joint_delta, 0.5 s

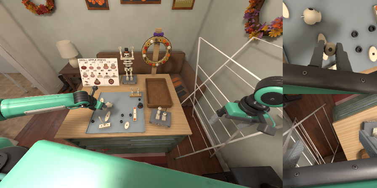R joints -23 123 19 136 107 -63 54, 389 -323 345, 0 0 -100, 0 100 0, 110. L joints 69 81 -96 126 -130 49 44, 487 369 171, 45 -12 -88, -26 -97 0, 22. Torso joints 730. Base. Head 11 47. Camera 132 16 747, 67 13 -73, 19 -98 0

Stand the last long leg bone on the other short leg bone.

R501499499501499500500500 L500337537539443652661489 B500500500 E500500
